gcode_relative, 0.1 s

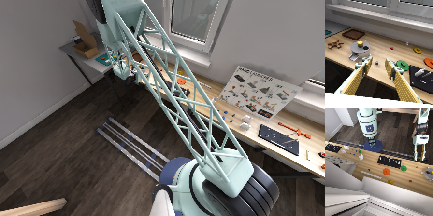R 875 433 103, 79 -21 -57, -26 -97 0, 52. Base. Camera 50 214 804, 54 3 -84, 5 -100 0

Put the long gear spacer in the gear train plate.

G91 G1 X3.1 Y-0.8 Z-5.3
